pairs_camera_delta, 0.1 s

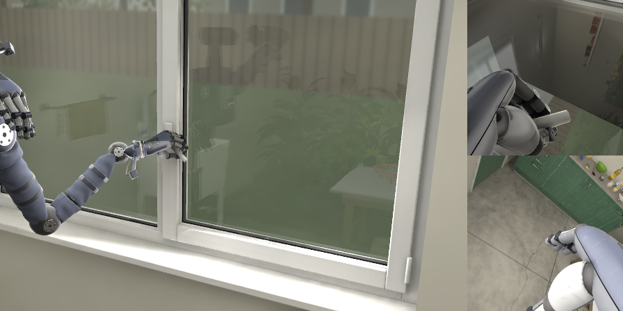R -490 -57 1188, -3 97 24, 90 13 -42, 96, tips 15 -12 123, 21 106 124, 4 106 125, -13 107 122, -28 104 102. L -166 -9 1844, 73 27 63, -63 63 45, 0, tips 14 -33 123, 19 -43 119, 4 -46 120, -12 -52 121, -28 -54 109. Camera 1705, 3 -97 -24

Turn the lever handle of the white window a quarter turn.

R: position x=+1 y=+0 z=-1 | L: position x=+14 y=-26 z=-23 rotation rx=-4.0 ry=+2.1 rz=-8.9 thumb thumb_x=+7 thumb_y=-40 thumb_z=-19 index index_x=+1 index_y=+5 index_z=-3 middle middle_x=+0 middle_y=+1 middle_z=+0 ring ring_x=+0 ring_y=+0 ring_z=+0 little little_x=+0 little_y=+0 little_z=-1
